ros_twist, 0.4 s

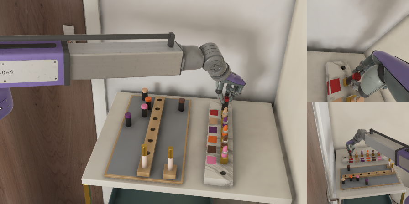R 694 582 908, 0 1 -100, 51 86 1, 12, tips 15 33 121, 24 61 123, 6 60 122, -8 29 64, -17 31 56. Base. Camera 875 -530 1619, -31 77 -55, 93 37 0

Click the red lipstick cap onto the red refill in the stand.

twist: {linear: {x: 0.001, y: 0.000, z: 0.015}, angular: {x: 0.00, y: 0.00, z: 0.00}}
gripper: {position: 0.013}
thumb: {thumb_x: -0.008, thumb_y: -0.068, thumb_z: 0.030}
index: {index_x: 0.006, index_y: 0.036, index_z: 0.010}
middle: {middle_x: 0.001, middle_y: 0.036, middle_z: 0.016}
ring: {ring_x: 0.000, ring_y: -0.001, ring_z: 0.005}
little: {little_x: 0.000, little_y: 0.000, little_z: 0.000}
cmd_vel: {linear: {x: 0.000, y: 0.000}, angular: {z: 0.000}}
